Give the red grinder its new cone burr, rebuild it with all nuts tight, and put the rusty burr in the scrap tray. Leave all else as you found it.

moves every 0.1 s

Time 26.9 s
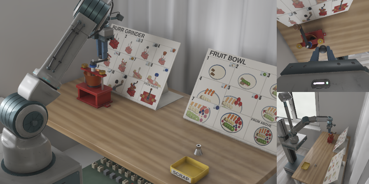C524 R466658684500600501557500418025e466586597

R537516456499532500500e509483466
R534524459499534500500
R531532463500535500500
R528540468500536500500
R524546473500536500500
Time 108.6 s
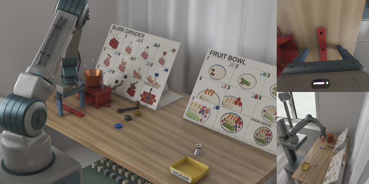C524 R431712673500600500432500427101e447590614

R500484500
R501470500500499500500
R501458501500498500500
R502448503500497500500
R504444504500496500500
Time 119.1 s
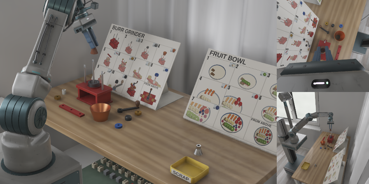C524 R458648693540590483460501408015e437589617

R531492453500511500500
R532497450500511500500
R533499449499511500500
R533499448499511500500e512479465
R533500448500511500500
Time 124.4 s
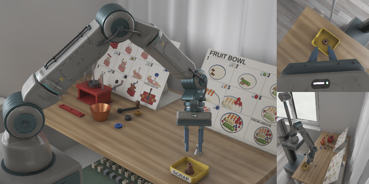C524 R547696572499590456400500502032e485588570

R518503547500493500500
R516506540500494500500
R511508529500495500500
R506510517500496499500
R503508507
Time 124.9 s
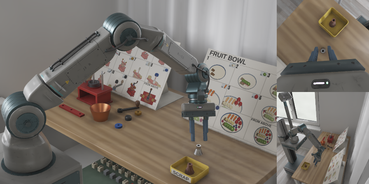C524 R554699591504590456400500492032e489597580

R501505502
R501502500
hold
R500500500
hold
R500501500
R500505500
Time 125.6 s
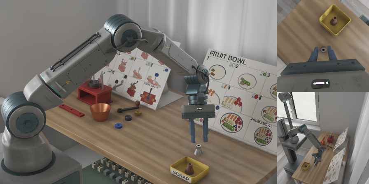C524 R555701591504590456400500491032e489598580

R499510500
R499512499
R500511499
R500506500
hold
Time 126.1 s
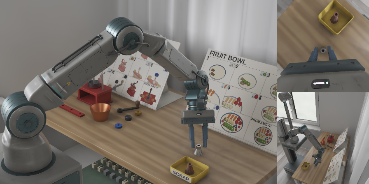C524 R554706591504590456400500491032e490601581

R500500500
hold
R500500500500500501478
hold
R500500500500500500500
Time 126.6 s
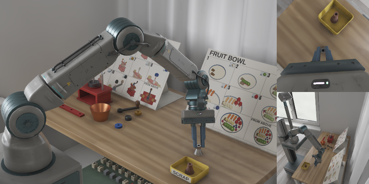C524 R554706591504590456400500491016e491601581

hold
R500499500
R500490500500499500493
R499478501500497500500
R495463505500493500500
R491453511500490500500
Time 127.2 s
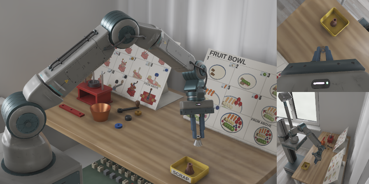C524 R553694593507590457401500484015e487595580

R483449520500488500500
R476452527500487500500
R470459534500486500500
R467465537499486500500
R464471540499487500500
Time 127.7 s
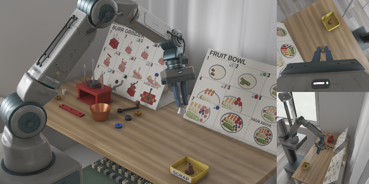C524 R538671609518590460409500459015e471580580

R463475542500487501500
R462479543500487501500
R461482544500488500500e482492506
R460485544500488500500e484494508
R460487544500488500500
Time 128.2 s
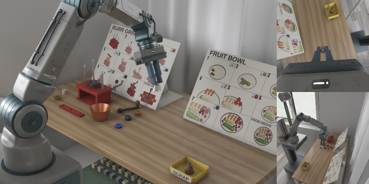C524 R516661632527590465421500439015e459574584

R459488545500489500500
R459490545500489500500
R459492545500489501500
R459493545500489501500
R459494546501489500500
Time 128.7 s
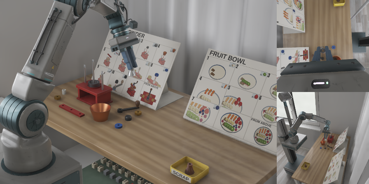C524 R494656657533590471435500424015e451575593

R459495546501489500500
R459496546500489500500
R459497545500489500500
R458497545500489500500
R458497545500490500500
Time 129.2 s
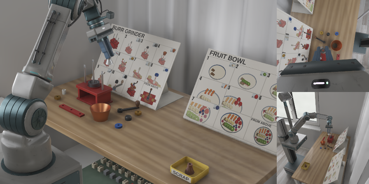C524 R470654681538590479452500412015e444581606

R461499544500490500500
R465500539501491500500
R473499529501493500500
R482499520500496500500
R490500512500498500500
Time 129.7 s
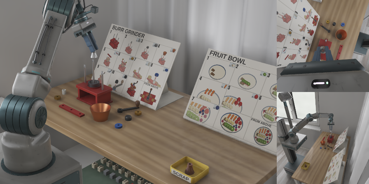C524 R455654698541590484464499407015e436592619

R495500506
R498499502501499500500
hold
hold
hold
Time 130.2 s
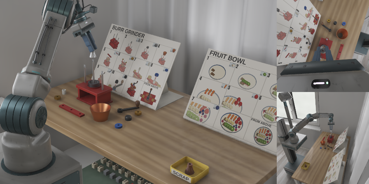C524 R454654699541590485465500406015e435593620

R500504499
R500509499
R500510500
R500508500
hold
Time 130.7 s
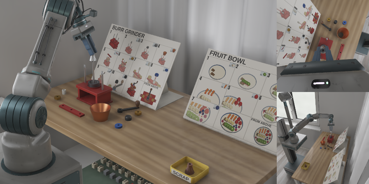C524 R454658699541590485465500406015e435593621

hold
hold
R500508500
R500517500
R501526500
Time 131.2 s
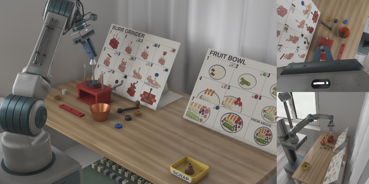C524 R454663699541590485465500406015e436594621

R501530500e506509505
R500533500
R500533500
R500530500
R500526500
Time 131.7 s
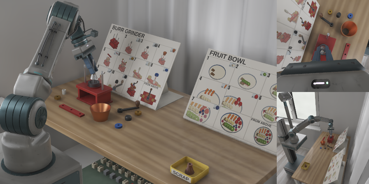C524 R455680699541590485465500406015e438599624

R500521500
R500515500
R500512500
R500511500
R500507500
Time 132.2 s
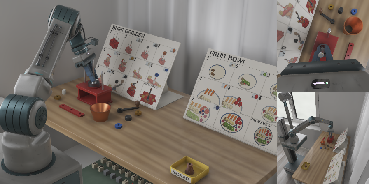C524 R455688699541590485465500406015e438603626

hold
hold
R500500500500500500540
R500500500500500500540
R500500500500500500540
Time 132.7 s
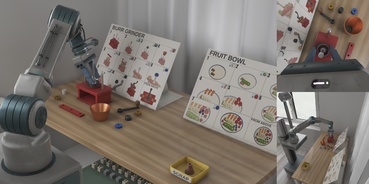C524 R455688699541590485465500406057e438603626

R500500500500500500540
R500500499500500500540
R500500499500500500514
hold
hold
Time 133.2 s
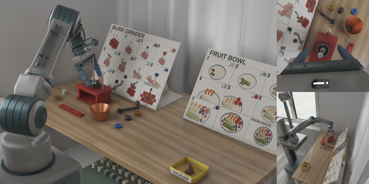C524 R455689699541590485465500406101e438603626

R500495500
R500486500
R500475500
R500466498501500502500
R501462489502501505500
